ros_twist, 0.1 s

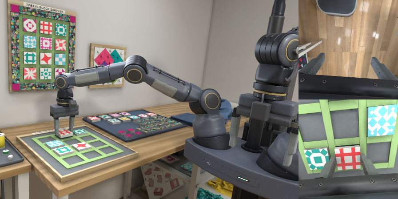R 505 -620 45, 0 0 -100, 100 2 0, 56. L 414 163 229, 0 0 -100, 0 100 0, 110. Base. Camera 955 332 421, -70 -69 -19, -71 70 9

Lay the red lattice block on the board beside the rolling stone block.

right_twist: {linear: {x: -0.007, y: 0.000, z: -0.037}, angular: {x: 0.03, y: 0.01, z: 0.00}}
right_gripper: {position: 0.071}
left_twist: {linear: {x: 0.000, y: 0.000, z: 0.000}, angular: {x: 0.00, y: 0.00, z: 0.00}}
left_gripper: {position: 0.110}
cmd_vel: {linear: {x: 0.000, y: 0.000}, angular: {z: 0.00}}
